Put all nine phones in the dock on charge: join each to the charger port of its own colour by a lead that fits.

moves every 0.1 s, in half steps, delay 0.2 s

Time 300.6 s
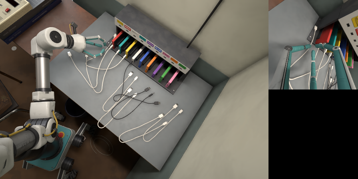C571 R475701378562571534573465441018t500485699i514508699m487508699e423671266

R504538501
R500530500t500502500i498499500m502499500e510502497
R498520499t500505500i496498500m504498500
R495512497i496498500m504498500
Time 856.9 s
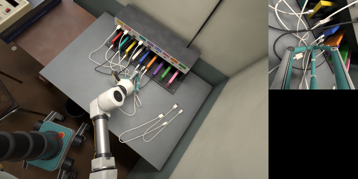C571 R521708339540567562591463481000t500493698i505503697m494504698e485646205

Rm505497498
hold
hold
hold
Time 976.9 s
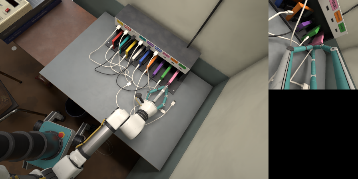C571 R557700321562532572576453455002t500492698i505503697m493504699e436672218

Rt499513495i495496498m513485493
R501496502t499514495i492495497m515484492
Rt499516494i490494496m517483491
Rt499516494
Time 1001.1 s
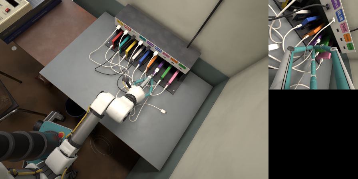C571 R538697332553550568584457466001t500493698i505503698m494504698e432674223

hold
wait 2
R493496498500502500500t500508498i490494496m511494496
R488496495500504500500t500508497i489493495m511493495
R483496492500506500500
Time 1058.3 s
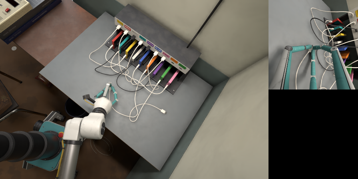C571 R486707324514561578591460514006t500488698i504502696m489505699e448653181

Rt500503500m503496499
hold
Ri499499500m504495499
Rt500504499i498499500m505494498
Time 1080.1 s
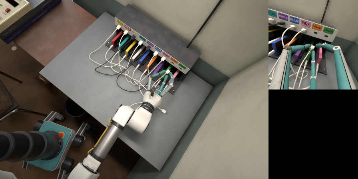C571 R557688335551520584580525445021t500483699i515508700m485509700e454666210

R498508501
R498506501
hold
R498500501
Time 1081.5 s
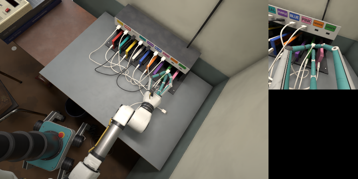C571 R557691336551520584580525445013t500486699i511506700m491506699e455666210

Rt500499500m503498500
Rm503498500
Rm504498500
hold
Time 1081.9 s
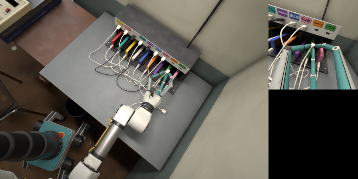C571 R557691336551520584580525445013t500483699i513508699m494503699e455666211

Rt500504499i495497498m503498498
Rt500505499i494497498m503498498
hold
Rm502498499
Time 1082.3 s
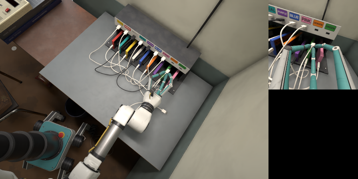C571 R557691336551520584580525445008t500485699i511506698m498502698e455666211

Rt500503499i498498499m503497499
Rt500504499i497497499m504497499
Ri496497499m504497498
Rt500504499m504497498
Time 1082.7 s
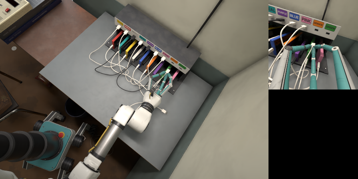C571 R557691336551520584580525445004t500487699i509505698m498502698e455666211

Rt500504499i495498499m505496498
Rm504497498
hold
hold
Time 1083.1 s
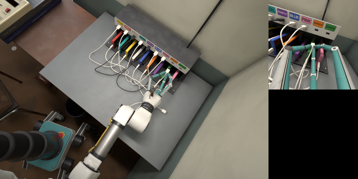C571 R557691336551520584580525445003t500487699i508505698m498502698e455666211

Rm505496498
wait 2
Ri496498499m503497498
Rt500502500i499499500m498501500
Rt500500501i503501501m492504501
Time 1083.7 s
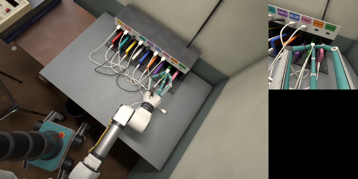C571 R557691336551520584580525445003t500487699i508505698m498502698e455666211

Rt500499501i504502501m490505501
R499498502m490504501
R499498504m496502500
R499500504500502500500
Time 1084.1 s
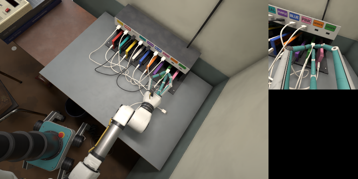C571 R557691336551520584580525445013t500487700i511506699m489506699e455666211

R501500504m501500500
R502500501500504500500
R504498501
R504498499
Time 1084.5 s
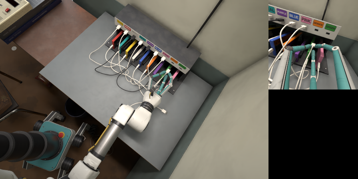C571 R557691336551520583579526445015t500486700i512507699m488507699e454667211

R503498497
R503498497
hold
Rt500501499
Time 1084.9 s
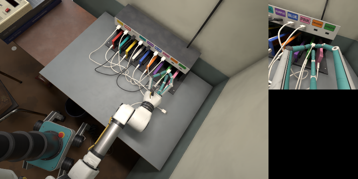C571 R558691336552520583579526444015t500485700i512507699m488507699e454667212

hold
hold
hold
Rt500502500
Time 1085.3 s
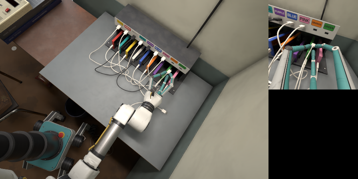C571 R558691336552520583579526444015t500485699i512507699m488507699e454667212

hold
R494496502
R492494502500502500500t500503500i498499500m502499500
R491494505t500505500i496498500m504498500
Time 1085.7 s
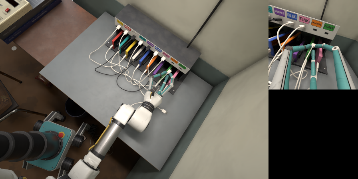C571 R558691336552520583579526444014t500486699i512507699m488507699e454667212

R491494505t500505500i496497500m504498500
R493494504500502500500t500501500i500499500m504497500
R496496501t500500499m504497500
Rm504497500
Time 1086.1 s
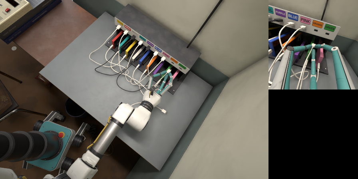C571 R557690336553520582578526443009t500489700i511507700m492505700e452668214

Rm504497500
Rm505497500
Rt500500501m505496499
Rt500502499i495498498m503497498
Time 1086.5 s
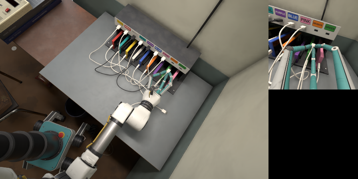C571 R557691336554520582578526443007t500488699i511506700m496503700e451669214

Rt500507497i490495496m507495496
Rt500507498i491495497
hold
hold
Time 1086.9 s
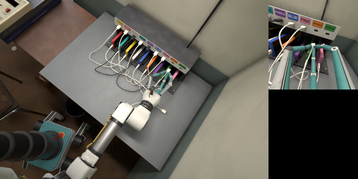C571 R557690336554520582578526443003t500488699i508506699m499502699e451669215

hold
hold
hold
hold
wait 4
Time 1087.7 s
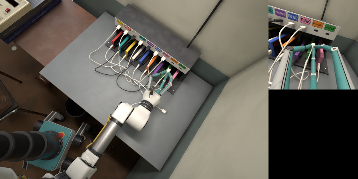C571 R557690336554520582578526443003t500488700i508506699m499502699e451669215

hold
hold
hold
hold
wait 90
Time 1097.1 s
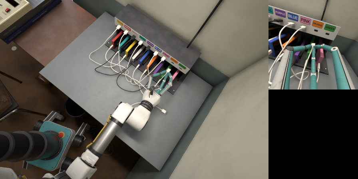C571 R557690336554520582578526443003t500488700i508506699m499502699e451669215

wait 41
Rt500505498i495496498m504497498
R498496499t500503499i499498499m498500499
Rt500500499i502500500m492504500
Rt500499500i503500501m491504501
Ri503500501m492503501
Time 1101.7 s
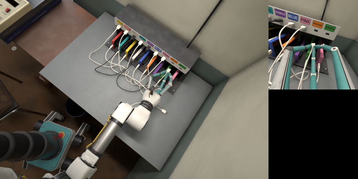C571 R557690336554520582578526443004t500488699i508506699m497503699e451669214

Rm497501501
Rm499500500
R499496498
hold
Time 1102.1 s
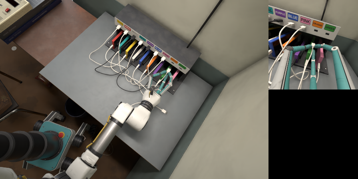C571 R557690336554520582578526443012t500487699i511506700m489506700e451668214

R499496496
hold
R499496496
R499498496
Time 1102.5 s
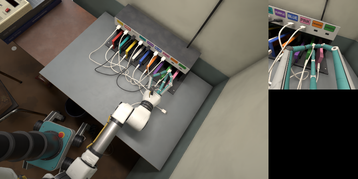C571 R558690336554520582578526443012t500487699i511506700m489506700e451668214

R499498496
hold
hold
hold
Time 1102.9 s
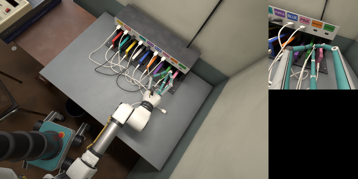C571 R558690336554520582578526443012t500487699i511506700m489506700e452668214

hold
hold
hold
hold
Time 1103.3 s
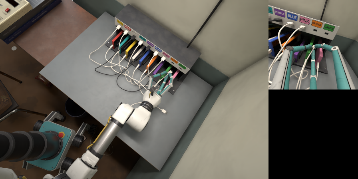C571 R558690336554520582578526443012t500487699i511506700m489506700e452668214

R498496499500502500500
R498496499500504500500t500503500i497499500m503499500
R498494501500506500500t500505500i495498500m505498500
Rt500505500i495497500m505497500
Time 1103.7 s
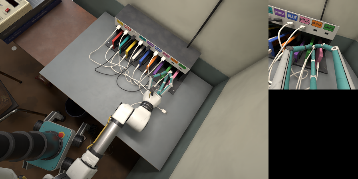C571 R558690335554520582578526442012t500487699i511506700m489506700e451669214

R498496501500504500500t500505500i495497500m505497500
Rt500505500i499499500m501500500
Rt500502499i496498498m504498498
Rt500507497i490494496m510494496
